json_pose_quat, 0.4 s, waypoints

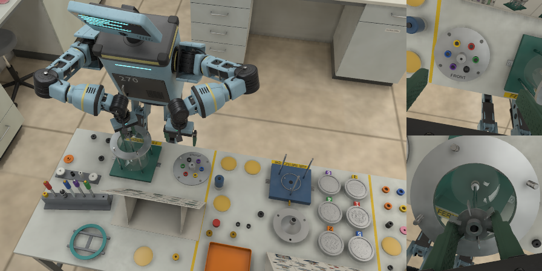R 350 12 243, -1 1 -100, 61 -79 -2, 40. L 388 279 315, 0 0 -100, 0 -100 0, 110. Base. Camera 1214 542 1539, -58 -11 -81, -20 98 0
{"right": {"position": [0.350, 0.012, 0.243], "rotation": [0.007, -0.946, -0.324, 0.003], "gripper": 0.040}, "left": {"position": [0.388, 0.279, 0.315], "rotation": [0.002, 1.000, 0.001, 0.001], "gripper": 0.110}, "base": [0.000, 0.000, 0.000]}

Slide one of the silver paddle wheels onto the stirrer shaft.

{"right": {"position": [0.350, 0.012, 0.201], "gripper": 0.030}, "left": {"position": [0.388, 0.278, 0.315]}}
